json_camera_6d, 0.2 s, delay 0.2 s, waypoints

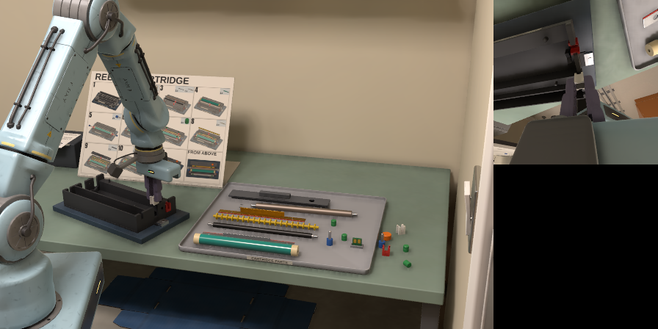R -219 69 1615, 1 93 37, 80 21 -56, 12. Base. Camera 1529, -2 -93 -37
{"arm": {"position": [-0.219, 0.069, 1.615], "rotation": [0.601, -0.305, 0.739, 0.799, 0.212, -0.563], "gripper": 0.012}, "base": [0.000, 0.000, 0.000]}

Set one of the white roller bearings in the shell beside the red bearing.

{"arm": {"position": [-0.220, 0.072, 1.615], "rotation": [0.601, -0.305, 0.739, 0.799, 0.212, -0.562], "gripper": 0.007}, "base": [0.000, 0.000, 0.000]}
